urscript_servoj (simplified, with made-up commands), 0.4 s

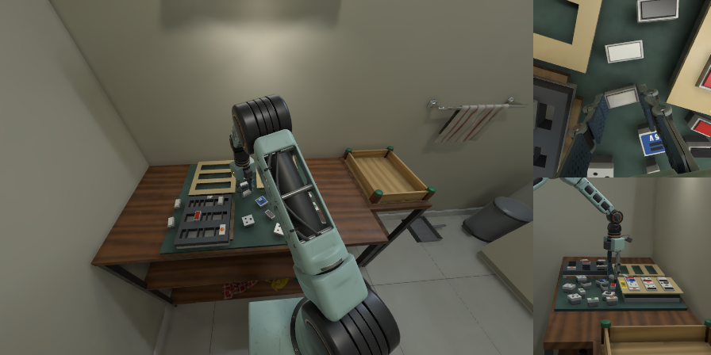R joints -24 50 -8 82 8 48 -19, 579 186 59, 0 0 -100, 54 -84 0, 43. Torso joints 420. Base. Camera 2 129 710, 71 -5 -70, -8 -100 0
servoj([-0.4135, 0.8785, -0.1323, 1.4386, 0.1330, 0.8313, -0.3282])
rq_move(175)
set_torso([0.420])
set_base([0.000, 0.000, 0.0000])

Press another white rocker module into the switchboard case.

servoj([-0.4507, 0.7954, -0.1152, 1.3955, 0.1003, 0.9604, -0.3427])
rq_move(193)
set_base([0.000, 0.000, -0.0001])
